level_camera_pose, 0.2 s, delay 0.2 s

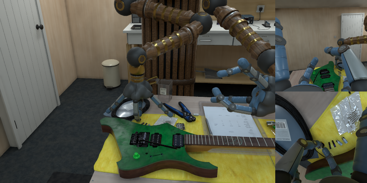R -17 601 953, -1 100 0, -17 0 -99, 17, tips 0 -18 179, 144 0 159, 0 18 179, -143 0 160. L 239 317 673, -93 -23 28, 36 -64 68, 36, tips 0 28 179, 145 0 159, 0 -28 179, -145 0 159. Camera 1532, -2 45 89, 100 4 0
R496650488499600500483500401017t500500500i500500500m500500500r500500500 L560579418407477528536436568036t500500500i500500500m500500500r500500500

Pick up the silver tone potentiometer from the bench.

R496650488500600500484500401009t500504500i502500499m500496500r498500498 Li501500500r498500499
